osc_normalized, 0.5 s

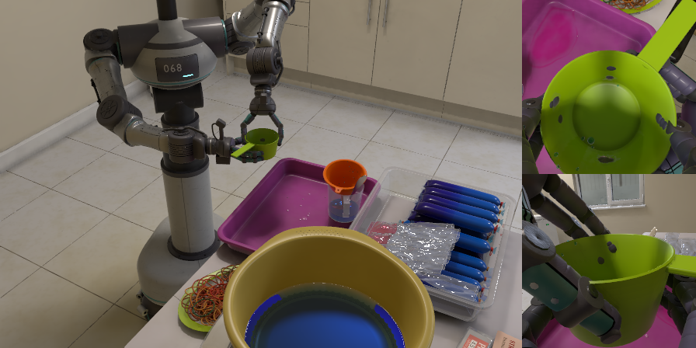R 478 129 159, 32 95 0, 95 -32 1, 59, tips 0 -35 96, 8 36 97, -8 33 97. L 476 134 174, 55 -18 -82, -31 -95 0, 63, tips 0 37 96, 8 -37 97, -8 -36 97. Camera 1437 -108 755, -80 20 -56, 25 97 -2

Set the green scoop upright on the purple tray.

[0.000, 0.000, 0.000, 0.000, 0.000, 0.000, -0.51, 0.000, -0.098, 0.004, 0.000, 0.080, -0.002, 0.000, 0.078, 0.001, 0.000, 0.000, 0.000, 0.000, 0.000, 0.000, -0.15, 0.000, 0.000, 0.000, 0.000, 0.000, 0.000, 0.000, 0.000, 0.000]
